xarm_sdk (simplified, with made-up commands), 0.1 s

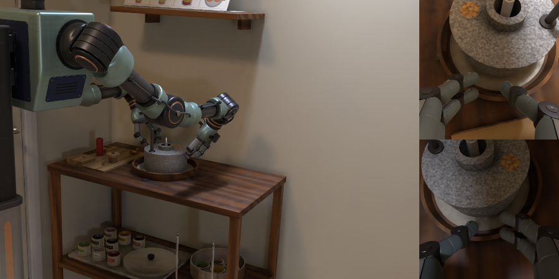R 632 -86 944, -7 54 -84, 99 12 0, 27, tips 0 -22 145, 12 21 147, -12 21 146. L 629 124 943, -5 -54 -84, -100 7 1, 27, tips 0 22 146, 12 -21 147, -12 -21 147. Base. Camera -770 -1263 1490, 76 60 -26, 63 -78 5
right.set_servo_cartesian([631.9, -85.8, 944.1, -179.7, -32.9, 96.6])
right.set_gripper_position(179)
right.move_thumb(0.0, -22.4, 145.3)
right.move_index(11.5, 21.5, 146.7)
right.move_middle(-11.5, 21.2, 146.4)
left.set_servo_cartesian([629.3, 124.2, 943.2, 179.5, -32.6, -93.9])
left.set_gripper_position(179)
left.move_thumb(0.0, 22.4, 145.7)
left.move_index(11.5, -21.1, 146.6)
left.move_middle(-11.5, -21.4, 146.8)
base.move(0.0, 0.0, 0.0)

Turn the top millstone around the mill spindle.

right.set_servo_cartesian([631.8, -85.9, 955.8, -179.7, -32.9, 96.6])
right.set_gripper_position(181)
right.move_thumb(0.0, -21.9, 145.7)
right.move_index(11.5, 20.9, 145.9)
right.move_middle(-11.5, 21.5, 146.5)
left.set_servo_cartesian([629.7, 124.3, 954.9, 179.5, -32.6, -93.9])
left.set_gripper_position(182)
left.move_thumb(0.0, 22.5, 145.7)
left.move_index(11.5, -22.0, 146.9)
left.move_middle(-11.5, -22.0, 146.2)
base.move(0.0, 0.2, 0.0)
